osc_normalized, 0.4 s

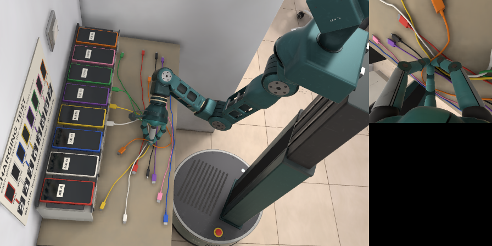R 377 181 25, -14 42 -90, 27 -86 -44, 1, tips 0 -10 153, 8 5 153, -6 3 152. Base. Camera 205 733 1228, 7 -49 -87, -89 -41 17

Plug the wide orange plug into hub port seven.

[0.027, 0.003, 0.023, 0.030, 0.006, -0.058, 0.77, 0.000, -0.019, 0.001, 0.021, 0.014, 0.008, -0.018, 0.010, 0.002, 0.000, 0.000, 0.000]
